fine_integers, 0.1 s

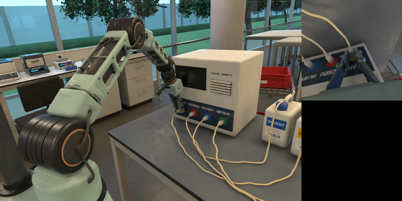R 649 363 90, 34 8 -94, -21 98 1, 18. Base. Camera 18 -403 532, 48 80 -36, 84 -54 -8
64936,36302,8962,-2863,27734,709,1781,0,0,0

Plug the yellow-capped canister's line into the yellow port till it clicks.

64827,36343,9055,-2869,27724,717,3736,-9,-2,2
